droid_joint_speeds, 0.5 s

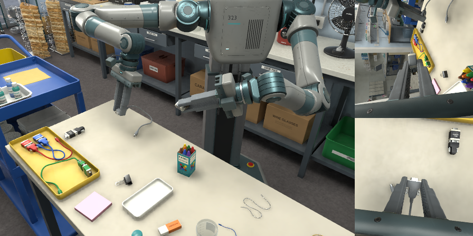R joints 37 91 -42 138 -110 91 96, 392 -514 106, 15 -25 -96, -76 -65 5, 30. L joints 58 -3 -44 79 -89 69 -121, 585 -278 233, -22 -91 -34, -13 38 -92, 15. Torso joints 742. Camera 1348 -316 680, -84 2 -54, 3 100 0

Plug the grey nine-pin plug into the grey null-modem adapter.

[0.24, 0.19, 0.03, -0.03, 0.34, -0.14, -0.88, 0.99, 0.03, -0.02, 0.02, 0.02, -0.02, 0.02, 0.60, 1.00, -0.002]
